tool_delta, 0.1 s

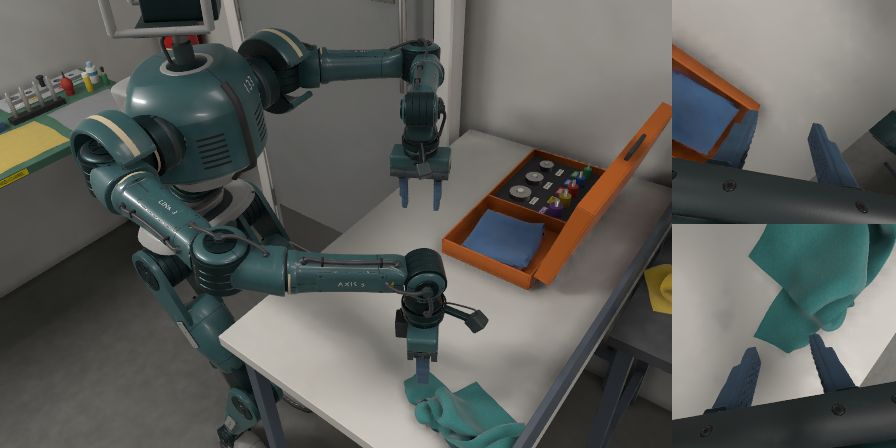R 78 808 623, 0 100 0, -16 0 -99, 51. L 109 699 934, 1 100 1, -96 0 27, 52. Base. Camera 879, -6 62 78, 100 9 0

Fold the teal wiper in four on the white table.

R502498510500500489500 L500500500 B500500500
